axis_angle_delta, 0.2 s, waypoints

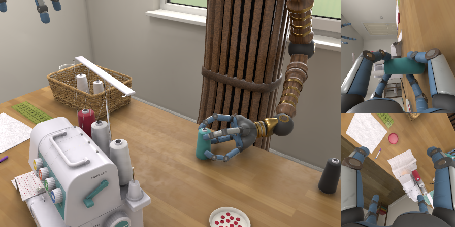R 759 -256 1271, 0 0 -100, 0 100 0, 195, tips 0 -110 179, 109 0 179, 0 109 179, -109 0 179. L 407 144 824, 74 -66 -11, -53 -48 -71, 71, tips 0 47 179, 41 0 180, -1 -44 179, -49 -1 179. Camera 1208 624 1457, -68 -54 -50, -62 78 0

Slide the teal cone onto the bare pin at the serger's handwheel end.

right position: 0.0 0.0 0.0; rotation: -0.58 -0.81 0.06 0.1
left position: 0.0 0.0 0.0; gripper: 5.2; thumb: 0.0 -0.8 -0.3; index: -1.2 0.0 -0.5; middle: 0.1 1.3 -0.4; ring: 1.2 0.0 -0.4
